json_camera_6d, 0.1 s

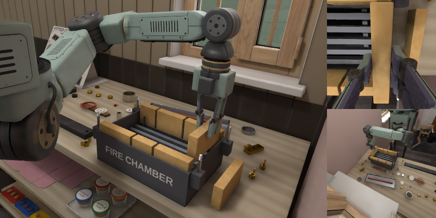R 109 44 635, -6 91 41, 82 28 -50, 25. Base. Camera 463, 6 -91 -41
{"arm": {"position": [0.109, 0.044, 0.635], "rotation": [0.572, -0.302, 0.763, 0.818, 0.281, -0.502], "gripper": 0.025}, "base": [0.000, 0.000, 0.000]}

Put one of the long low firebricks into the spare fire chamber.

{"arm": {"position": [0.110, 0.055, 0.638], "rotation": [0.572, -0.302, 0.763, 0.818, 0.281, -0.502], "gripper": 0.002}, "base": [0.000, 0.000, 0.000]}
